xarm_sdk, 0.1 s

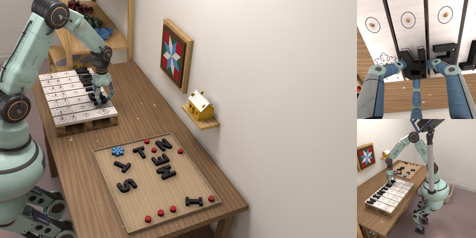R 381 196 106, -2 2 -100, 61 79 0, 42, tips 0 -30 147, 25 15 147, -24 14 146. Base. Camera -41 -1250 1077, 42 70 -58, 88 -46 9
arm.set_servo_cartesian([380.8, 195.7, 105.7, 179.9, -1.6, 142.3])
arm.set_gripper_position(251)
arm.move_thumb(0.0, -30.1, 146.6)
arm.move_index(24.9, 14.5, 147.0)
arm.move_middle(-24.1, 14.1, 145.9)
base.move(0.0, 0.0, 0.0)

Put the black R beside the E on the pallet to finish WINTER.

arm.set_servo_cartesian([380.8, 195.7, 100.7, 179.9, -1.5, 142.3])
arm.set_gripper_position(161)
arm.move_thumb(0.0, -19.6, 143.3)
arm.move_index(13.3, 5.4, 142.5)
arm.move_middle(-15.2, 7.4, 142.1)
